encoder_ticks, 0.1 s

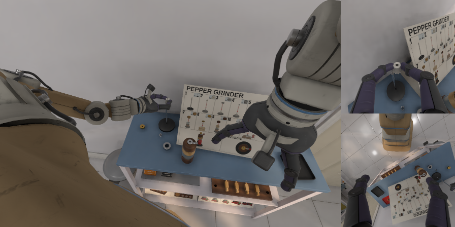R joints 122 -14 -89 87 -83 31 103, 283 30 406, 0 0 -100, 0 100 0, 126, tips 0 -74 146, 0 74 147. L joints 2 71 -50 114 25 -26 151, 446 399 213, 90 -8 -43, -9 -100 0, 11, tips 0 12 146, 0 -16 146. Torso joints 626. Base. Head 41 49. Camera 74 55 713, 49 43 -76, 66 -75 0
3441,1887,1030,3039,1098,2406,3222,126,0,-74,146,0,74,147,2074,2859,1478,3348,2337,1750,3763,11,0,12,146,0,-16,146,626,0,0,2048,2516,2606

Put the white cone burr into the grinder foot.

3441,1887,1030,3039,1098,2406,3223,126,0,-74,146,0,74,147,2099,2860,1490,3312,2290,1770,3798,0,0,3,142,0,-1,140,626,0,0,2048,2516,2606
